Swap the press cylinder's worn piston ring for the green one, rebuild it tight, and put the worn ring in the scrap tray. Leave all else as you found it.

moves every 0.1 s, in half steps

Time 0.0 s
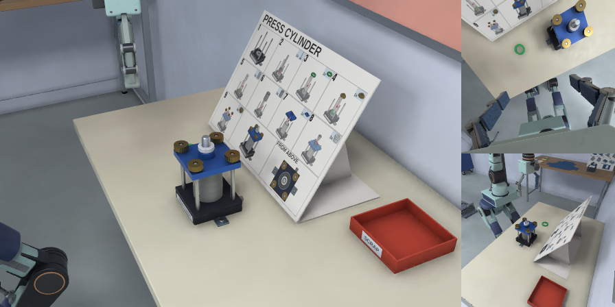C533 R451613491499600500523500403138e366527481

hold
B500499500
B501497500
B502495500
B503492500
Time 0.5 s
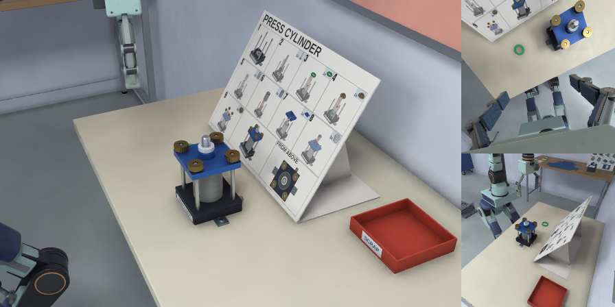C533 R452613490499600500523500403138e366527480

B504489500
B504486500
B505483500
B506480500
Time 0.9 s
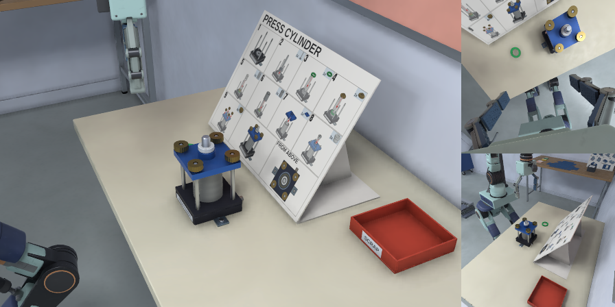C533 R455613485499600500523500403138e369527474

B507478500
B508476500
B508474500
B509473500
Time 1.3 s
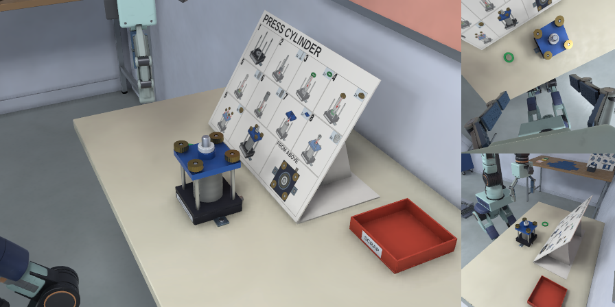C533 R461613476499600500522500403138e375527465

B510470500
B510468500
B510466500
B511465500
